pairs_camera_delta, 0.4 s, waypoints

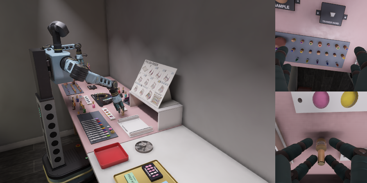R -138 143 1525, 24 87 43, -46 -29 84, 27, tips 19 -22 131, 19 21 131, -19 15 132, -19 -15 132. L -630 -277 2126, 1 94 33, 58 27 -77, 112, tips 19 66 131, 19 -66 131, -19 -66 131, -19 66 131. Base. Camera 1458, -1 -94 -33

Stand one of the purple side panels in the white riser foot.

R: position x=+0 y=+0 z=+0 grip=-1 thumb thumb_x=+0 thumb_y=+1 thumb_z=+0 index index_x=+0 index_y=-1 index_z=+0 middle middle_x=+0 middle_y=+7 middle_z=-1 ring ring_x=+0 ring_y=-7 ring_z=-1 | L: position x=+0 y=+0 z=+0
